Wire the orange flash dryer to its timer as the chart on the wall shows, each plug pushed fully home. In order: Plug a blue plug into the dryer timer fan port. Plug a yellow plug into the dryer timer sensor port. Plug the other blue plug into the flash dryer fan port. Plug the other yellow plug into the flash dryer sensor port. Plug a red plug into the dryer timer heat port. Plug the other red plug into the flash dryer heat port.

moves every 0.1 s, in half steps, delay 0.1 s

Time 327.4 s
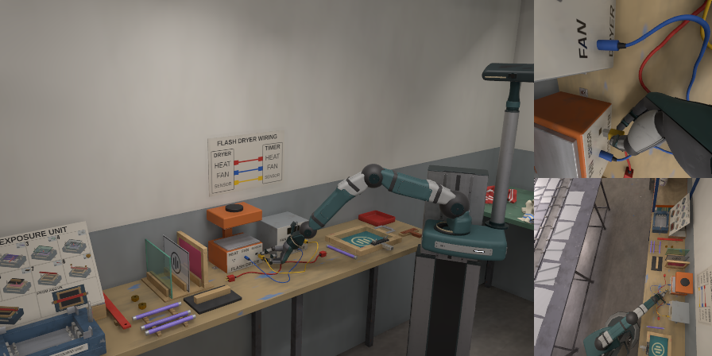C515 R498717744401514505514598510004t516534625i516560626m507545565e609621726

R496500507
R495498505500502500500
R495498505
R495498503
R495498503
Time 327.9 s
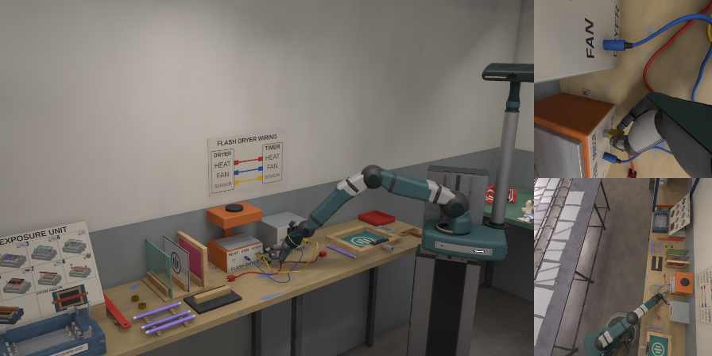C515 R497717746401515505515598510004t516534625i516560626m507545565e608622727

Rt502506498i500494498
Rt502507498i500492498m500500499
R496498501t503509497i501491497
Rt503510497i502490497m500500498
R496498501t503513496i502487495m500500499
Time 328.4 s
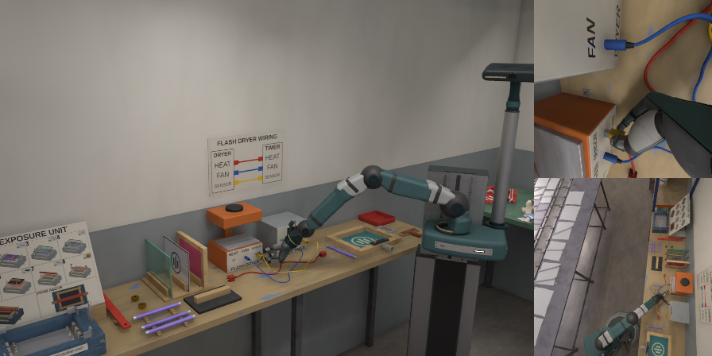C515 R497717746401515505515598510003t516534624i516560625m507545564e608622727

R492496502t504523491i504478490
R489496505t505531486i506470485
R487496507t505531485i506470485
R486496510
R486496510
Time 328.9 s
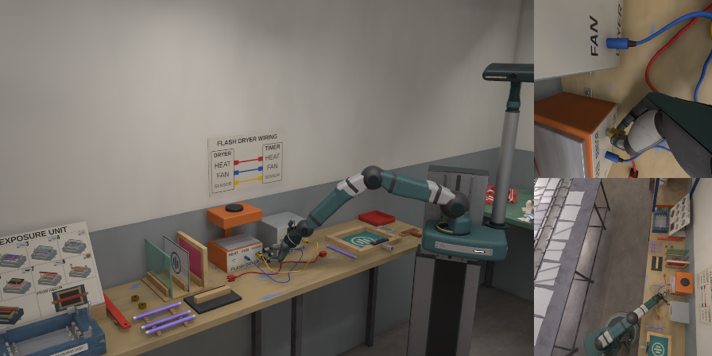C515 R496717746401515505516598510001t516536624i516559625m507545563e608623727

R487494507t504530486i506469484m500500499
R486494510500502500500
R484494512
R482494512
R478494513t503529486
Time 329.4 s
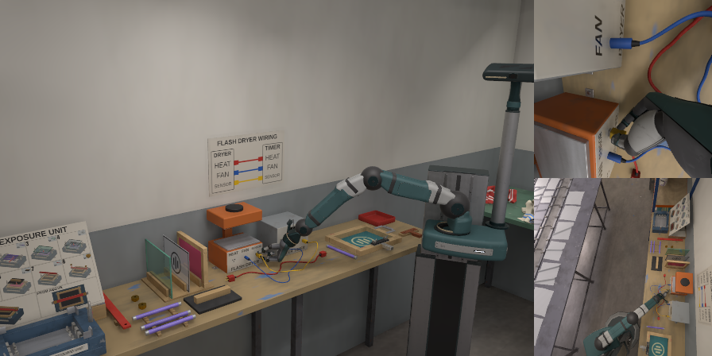C515 R495717747401516506517598509001t515537623i516560625m507545563e608624728

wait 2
R482494512
hold
R482494510
R478496511
R477496514
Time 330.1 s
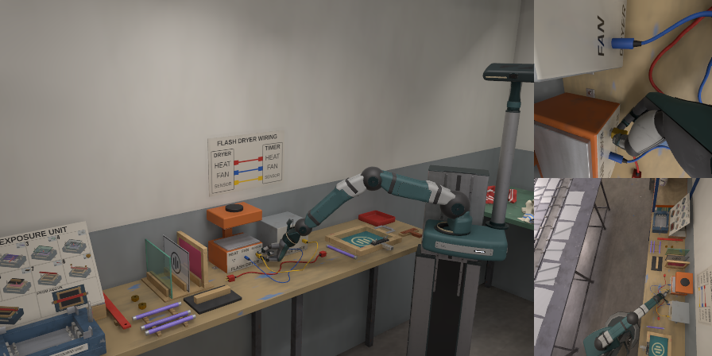C515 R495717748402516506517598509000t514538623i515561625m507545563e608624728

hold
hold
hold
hold
R489498505
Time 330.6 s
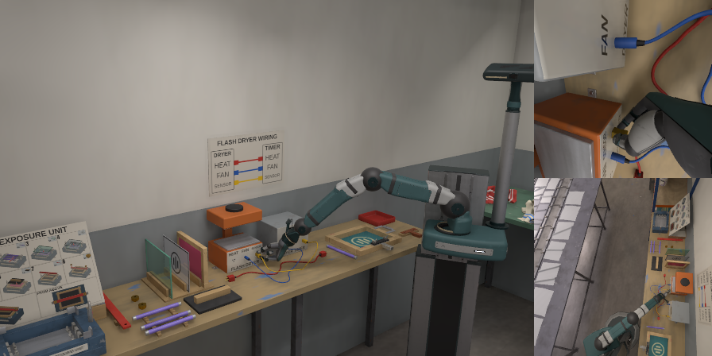C515 R494716748402516507517598509000t513538622i515561626m507545563e608625728

R496498501
R500500498
R500500498
R499500502
R495500505
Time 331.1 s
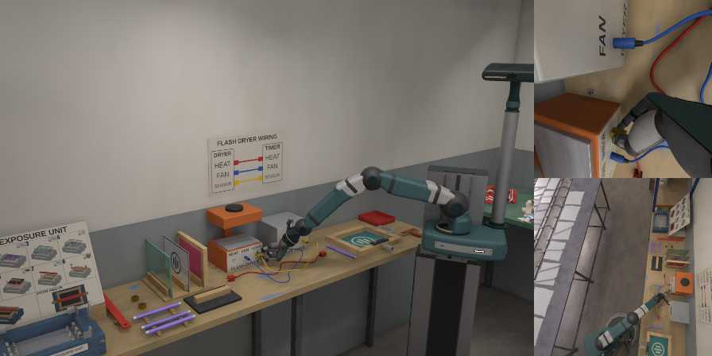C515 R494717748401515506516598509000t515538623i516561626m507545562e608624728

hold
R495498505
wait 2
R493498506
R490498509
R488496511500502502500
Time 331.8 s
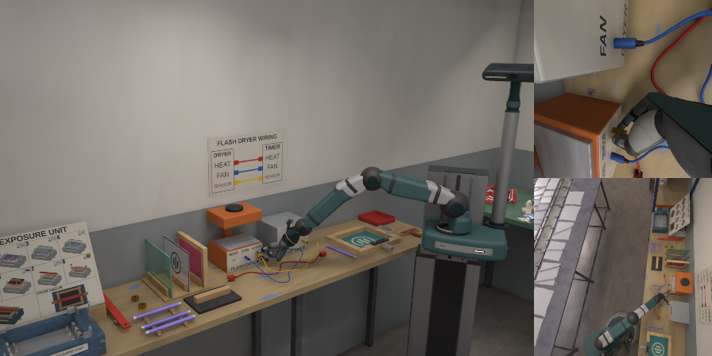C515 R494717748401516506516598509000t514538623i516561626m507545562e608624728

R487496513
R487496513
hold
R491498506
R497500503500500502500
R497500503
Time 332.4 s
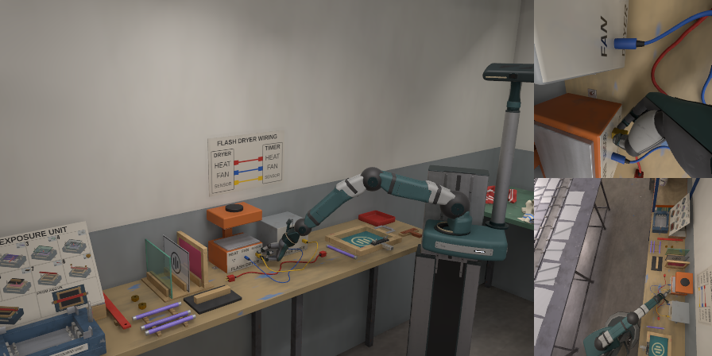C515 R494716749401515507516598509000t513538622i515561626m507545562e608625728

R494500501
hold
hold
R497498503t503521491i504475489
R498498500t501507498i501491498
R498498500501500496500t500499500i499501500
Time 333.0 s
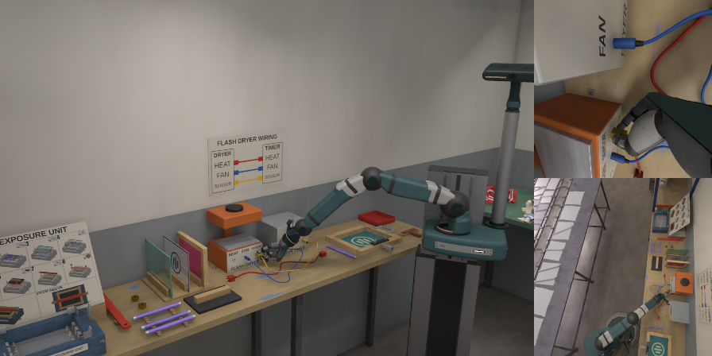C515 R494717748401515507516598509000t514538623i516561626m507545562e608624728

R497498503500500492500t499497500i499503500
R497498503499500488500i499502500
R500498500498500484500
R518492500498500482500
R538482497499498478500
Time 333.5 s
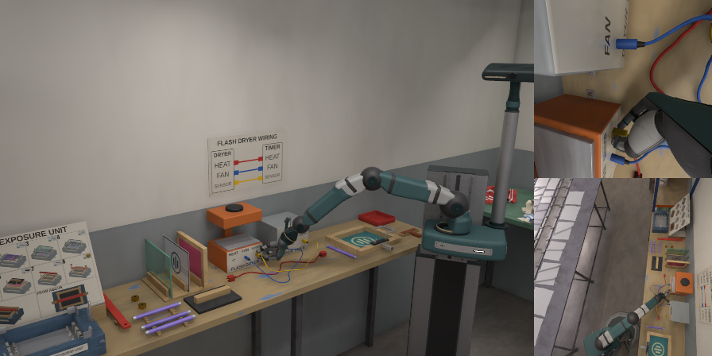C515 R494716749403523506523597508005t514534623i515564626m507545562e608624728

R547458489501490471500t500499500i500499499m500500501
R549436482506480466500t500497500i500500499m500500502
R562434493517464469500t501496501m500499507
R577448513527448477500t501495501i500501500m500499505
R584474535535438490500i500501500m499499508
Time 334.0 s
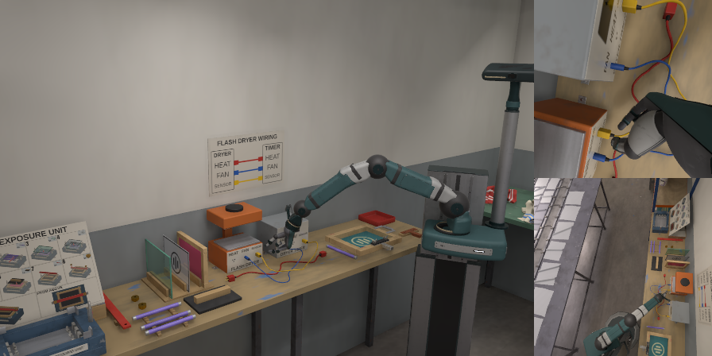C515 R506706746411545495544588518007t514532623i515564625m507544565e614609727

R586494551538436497500t500497501i500502500
R588504557541436500500m500500505
R588504557543438500500t500497500i500502500
R588504557545440500500
R586506558547442497500t501497500i500501500
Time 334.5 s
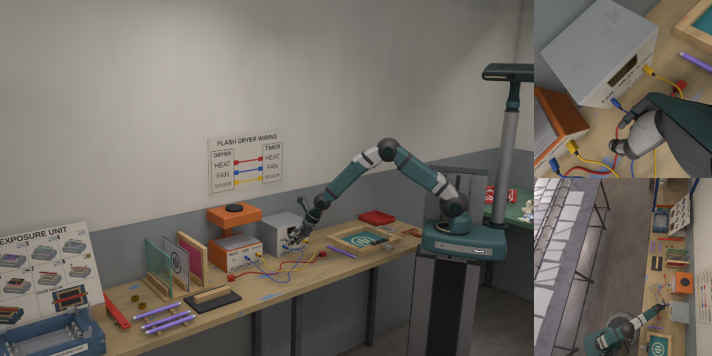C515 R527704755422555469527574562012t515528624i515567625m506543573e625594734

R585506556548442495500i500501500
R585504554550444492500t500498500i499502500
R585502554550444492500i500502500
R582502550551446490500t500498500i500502500
R577504547549450488500
